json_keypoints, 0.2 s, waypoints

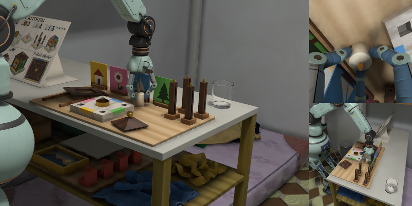R 551 -33 831, 0 0 -100, -50 86 0, 34, tips 0 -25 146, 22 12 146, -22 12 146. Base. Camera -636 -1018 1298, 76 58 -30, 62 -78 4
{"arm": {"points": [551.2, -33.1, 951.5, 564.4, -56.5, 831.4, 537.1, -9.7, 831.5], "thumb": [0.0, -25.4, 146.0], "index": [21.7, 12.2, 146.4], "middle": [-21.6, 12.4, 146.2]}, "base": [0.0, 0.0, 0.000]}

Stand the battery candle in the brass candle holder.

{"arm": {"points": [548.5, -32.1, 964.1, 558.0, -49.1, 844.1, 538.2, -15.2, 844.2], "thumb": [0.0, -12.5, 141.3], "index": [4.6, 3.0, 138.7], "middle": [-5.3, 2.8, 138.8]}, "base": [-0.1, -0.1, 0.000]}
